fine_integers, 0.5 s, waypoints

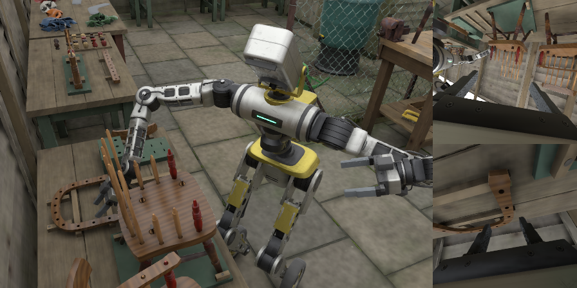R 536 -451 94, 56 -37 -74, 54 84 0, 60. L 254 328 474, 38 -86 -34, 91 41 0, 110. Base. Camera 1049 451 1089, -67 -47 -58, -59 81 3
53555,-45052,9373,6870,23294,-2690,6012,25377,32796,47378,10865,16748,-7594,11000,0,0,0

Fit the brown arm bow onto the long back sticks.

56299,-45637,5275,6887,23263,-2669,6012,25360,32797,47375,10870,16741,-7594,11000,-3,1,0
